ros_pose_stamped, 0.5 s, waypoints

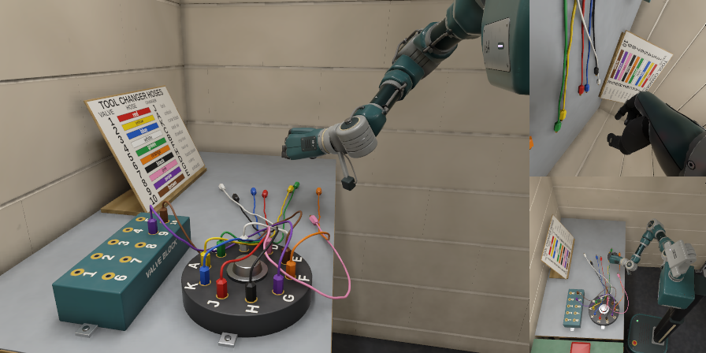R 451 -354 149, 37 -88 -31, 91 41 -7, 17, tips 15 24 124, 15 69 126, 6 44 74, -10 40 66, -22 39 60. Base. Camera 223 578 404, 31 -90 -32, -95 -32 1
pose: {position: {x: 0.4511, y: -0.3535, z: 0.1493}, orientation: {x: 0.422, y: 0.690, z: -0.345, w: 0.477}}
gripper: {position: 0.0170}
thumb: {thumb_x: 0.0147, thumb_y: 0.0245, thumb_z: 0.1243}
index: {index_x: 0.0152, index_y: 0.0694, index_z: 0.1257}
middle: {middle_x: 0.0063, middle_y: 0.0436, middle_z: 0.0744}
ring: {ring_x: -0.0098, ring_y: 0.0403, ring_z: 0.0660}
little: {little_x: -0.0215, little_y: 0.0392, little_z: 0.0597}
base: {forward: 0.0000, left: 0.0000, turn_left: 0.000}

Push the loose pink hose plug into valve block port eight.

pose: {position: {x: 0.3844, y: -0.2605, z: 0.0669}, orientation: {x: 0.427, y: 0.767, z: -0.266, w: 0.399}}
thumb: {thumb_x: 0.0149, thumb_y: 0.0244, thumb_z: 0.1243}
index: {index_x: 0.0150, index_y: 0.0696, index_z: 0.1257}
middle: {middle_x: 0.0062, middle_y: 0.0435, middle_z: 0.0744}
ring: {ring_x: -0.0098, ring_y: 0.0403, ring_z: 0.0661}
little: {little_x: -0.0212, little_y: 0.0394, little_z: 0.0601}
